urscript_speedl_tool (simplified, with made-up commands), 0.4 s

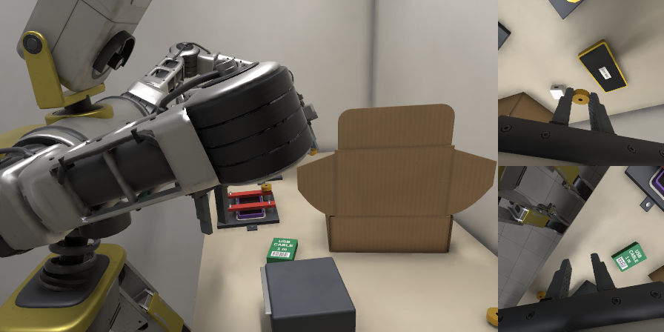R -89 311 560, 0 100 0, 62 0 78, 32. L 147 326 967, 30 90 -31, 72 -1 69, 25. Base. Camera 423, -3 35 94, 100 9 0

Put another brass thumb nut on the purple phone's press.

right: speedl(in_tool([0.000, 0.000, 0.000, 0.00, 0.00, 0.00]), a=5)
right: rq_move(180)
left: speedl(in_tool([-0.053, -0.253, 0.026, 0.32, -0.01, 0.70]), a=5)
left: rq_move(215)
set_base([0.000, 0.000, 0.000])
